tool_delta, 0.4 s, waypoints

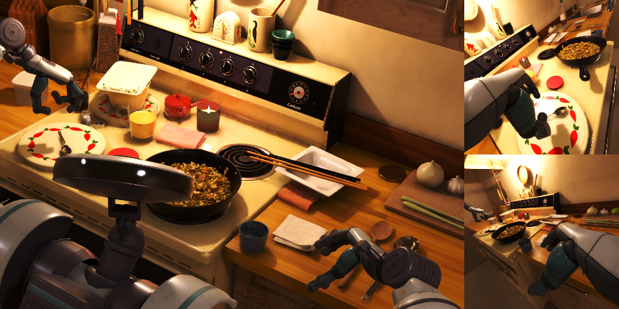R 261 1051 1269, -67 70 24, 23 -11 97, 98, tips 21 -1 153, 30 117 155, 6 117 155. L -401 1054 1853, 8 98 -18, -96 2 -29, 24, tips 24 -28 133, 25 -89 135, 8 -54 93. Camera 1173, 4 53 85, 100 -7 0

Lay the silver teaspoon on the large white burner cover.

R500500500500500500501t500500500i500500500m500500500 L526504467504483501511t497509510i498492510m500500500
